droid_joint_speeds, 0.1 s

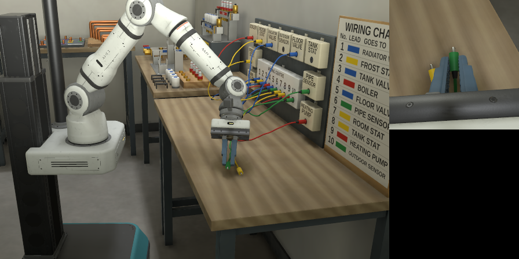R joints 24 34 99 -55 49 113, 540 -368 40, -10 -63 -77, -99 15 0, 12. Torso joints 333. Base. Camera 417 -1463 526, 2 94 -33, 100 -2 0

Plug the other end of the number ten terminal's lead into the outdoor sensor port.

[-0.14, -0.49, 0.23, 0.05, -0.18, -0.57, 1.00, 0.000, 0.000, 0.000, 0.00]
